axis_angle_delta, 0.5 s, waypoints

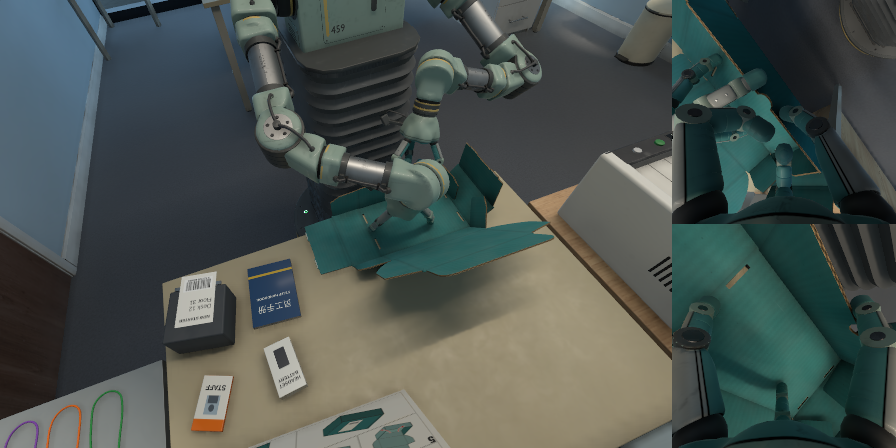R 452 -38 35, -47 9 -88, -25 94 24, 142, tips 0 -82 146, 73 42 146, -81 42 142. L 385 29 73, 27 -30 -92, -93 18 -33, 11, tips 0 3 148, 16 -10 108, -16 -9 108. Base. Camera 906 -322 704, -57 15 -81, 35 93 -7

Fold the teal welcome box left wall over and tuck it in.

right position: -0.8 -0.1 -1.9; rotation: -0.17 -0.98 -0.10 10.6; gripper: 14.1; thumb: 0.0 1.4 0.4; index: -0.3 -0.1 0.2; middle: 0.3 -1.6 0.5
left position: -3.4 2.7 -0.4; rotation: 0.20 0.02 -0.98 10.4; gripper: 1.1; thumb: 0.0 -0.5 -0.3; index: 0.0 0.0 0.0; middle: 0.0 0.0 0.0
base: 0.0 0.0 0.0
